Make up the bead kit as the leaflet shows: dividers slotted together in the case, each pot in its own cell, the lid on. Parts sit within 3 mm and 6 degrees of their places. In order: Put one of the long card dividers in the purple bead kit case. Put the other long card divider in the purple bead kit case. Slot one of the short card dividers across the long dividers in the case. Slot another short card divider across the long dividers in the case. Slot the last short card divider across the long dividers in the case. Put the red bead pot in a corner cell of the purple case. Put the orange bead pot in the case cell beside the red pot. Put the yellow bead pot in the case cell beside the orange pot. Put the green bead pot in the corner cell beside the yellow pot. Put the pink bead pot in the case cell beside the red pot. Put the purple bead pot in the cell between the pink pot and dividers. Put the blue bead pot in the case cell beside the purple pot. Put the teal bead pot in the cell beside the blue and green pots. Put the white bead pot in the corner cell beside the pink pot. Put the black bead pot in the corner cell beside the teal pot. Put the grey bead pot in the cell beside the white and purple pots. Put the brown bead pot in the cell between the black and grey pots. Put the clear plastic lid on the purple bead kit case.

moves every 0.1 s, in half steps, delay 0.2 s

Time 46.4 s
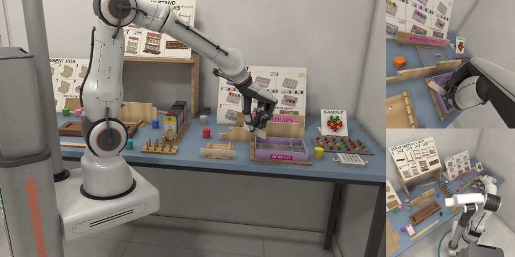C520 R564609557502600502590497543000t521556676i534576678m509575678r486560580l469559572e451503495

R551502500498534496500
R552504498499536497500
R552510498499536497500
R549516499498536496500
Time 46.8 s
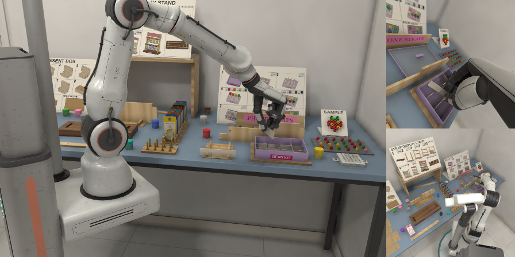C520 R575609557503600501598497517000t521556676i534576678m509575678r486560580l469559572e459506500

R539526500498534496500
R526532499498530496500
R513534498498518499500
R504532498498508499500
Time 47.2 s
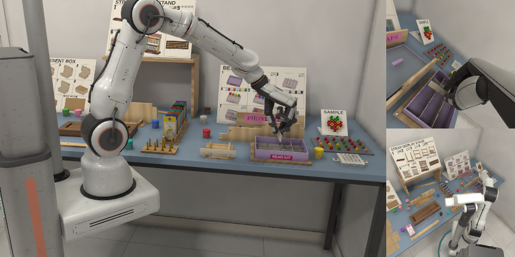C520 R585614557505600500599495491000t521556676i534576678m509575678r486560580l469559572e468510507

R499520497
hold
hold
hold
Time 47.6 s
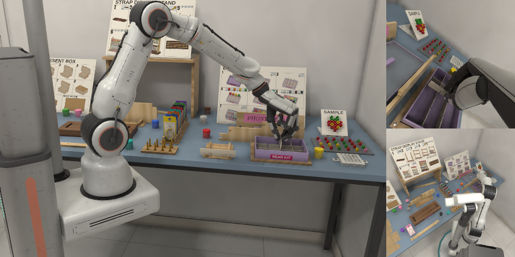C520 R586619557505600499599495485000t521556676i534576678m509575678r486560580l469559572e470511509

hold
R498500499501498498500
R499500497500496496500
R499502497500496496500
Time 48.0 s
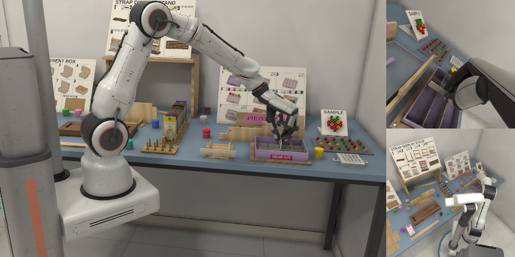C520 R586619557506600499599494485000t521556676i534576678m509575678r486560580l469559572e470511508

R501506498502496497500
R501508498
R499510497501500498500
R498508499
